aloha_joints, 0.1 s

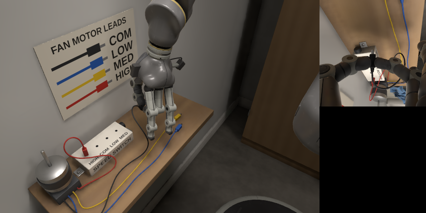R joints -2 32 18 125 -6 13 -149, 519 190 960, 17 21 -96, -95 29 -11, 5, tips 0 -15 157, 30 94 177, 0 13 159, -30 94 177. Torso joints 871. Camera 146 535 1399, 51 -57 -65, -76 -65 -3
[-0.038, 0.561, 0.306, 2.175, -0.097, 0.229, -2.596, 0.03, 0.000, -0.015, 0.157, 0.030, 0.094, 0.177, 0.000, 0.013, 0.159, -0.030, 0.094, 0.177, 0.871]

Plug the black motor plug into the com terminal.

[0.142, 0.628, 0.506, 2.173, -0.018, 0.104, -2.613, 0.00, 0.000, 0.004, 0.144, 0.030, 0.094, 0.176, 0.000, -0.018, 0.134, -0.030, 0.094, 0.177, 0.871]
